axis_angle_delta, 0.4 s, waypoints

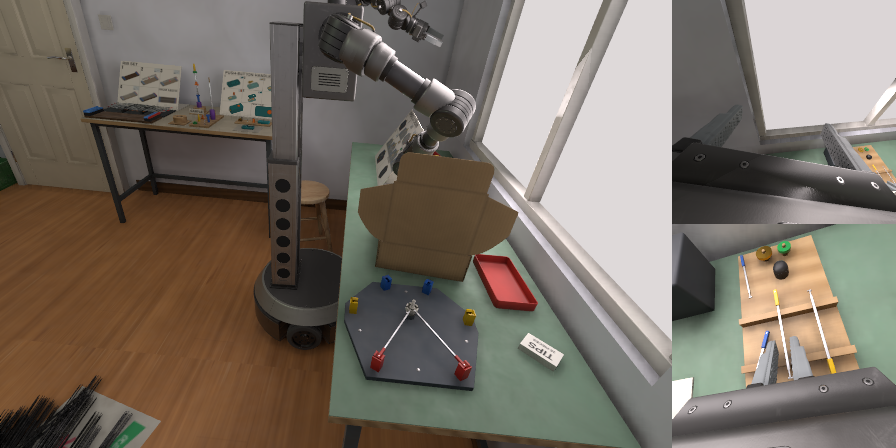R 474 -180 797, 66 -3 -75, -5 -100 0, 18. L 507 350 1338, 93 -17 -34, -25 -95 -21, 110. Base. Camera 67 -1347 1395, 3 85 -52, 100 1 7

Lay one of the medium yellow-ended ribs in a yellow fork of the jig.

right position: 0.0 0.0 -0.2; rotation: 0.85 0.38 -0.37 0.8; gripper: 0.0
left position: 0.0 -0.1 0.1
